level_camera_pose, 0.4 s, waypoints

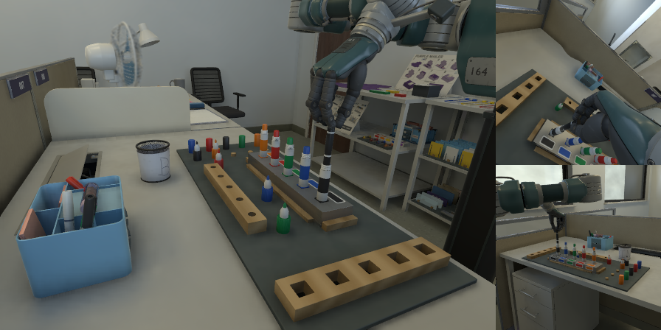R 154 109 499, 0 100 0, -92 0 -40, 3, tips 16 40 124, 22 59 123, 3 58 122, -10 40 66, -21 39 59. Base. Camera 304, 1 36 93, 100 -3 0
R539527375500600500408500460003t500500500i500500500m500500500r500500500l500500500 B500500500

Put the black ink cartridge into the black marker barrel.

R539531375500600500408500460000t499510496i500496499m501495497r500500499
